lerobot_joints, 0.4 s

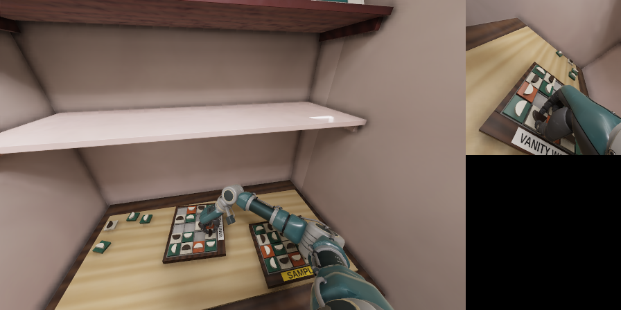R joints 28 49 -30 88 80 -66 -46, 534 -234 58, -1 1 -100, 51 86 0, 6, tips 15 31 124, 16 59 125, 7 45 63, -10 43 56, -22 42 51. Torso joints 765. Base. Camera 126 -59 692, 70 -52 -49, -60 -80 0
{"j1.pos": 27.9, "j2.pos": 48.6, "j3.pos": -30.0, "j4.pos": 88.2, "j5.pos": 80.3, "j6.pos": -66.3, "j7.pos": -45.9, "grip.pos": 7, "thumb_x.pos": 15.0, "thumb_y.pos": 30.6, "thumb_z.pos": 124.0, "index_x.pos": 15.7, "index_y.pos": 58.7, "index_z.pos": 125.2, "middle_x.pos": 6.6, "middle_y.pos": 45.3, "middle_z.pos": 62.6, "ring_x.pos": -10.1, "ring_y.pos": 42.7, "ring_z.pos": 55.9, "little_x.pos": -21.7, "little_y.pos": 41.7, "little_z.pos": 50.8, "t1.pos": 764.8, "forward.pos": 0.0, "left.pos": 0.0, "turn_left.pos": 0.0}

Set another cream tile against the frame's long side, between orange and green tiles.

{"j1.pos": 27.6, "j2.pos": 48.5, "j3.pos": -30.1, "j4.pos": 88.1, "j5.pos": 80.2, "j6.pos": -65.9, "j7.pos": -46.2, "grip.pos": 0, "thumb_x.pos": 15.8, "thumb_y.pos": 40.9, "thumb_z.pos": 121.1, "index_x.pos": 17.8, "index_y.pos": 47.5, "index_z.pos": 121.2, "middle_x.pos": 6.6, "middle_y.pos": 45.3, "middle_z.pos": 62.5, "ring_x.pos": -10.4, "ring_y.pos": 42.1, "ring_z.pos": 55.7, "little_x.pos": -21.3, "little_y.pos": 41.7, "little_z.pos": 50.7, "t1.pos": 764.8, "forward.pos": 0.0, "left.pos": -0.1, "turn_left.pos": 0.0}
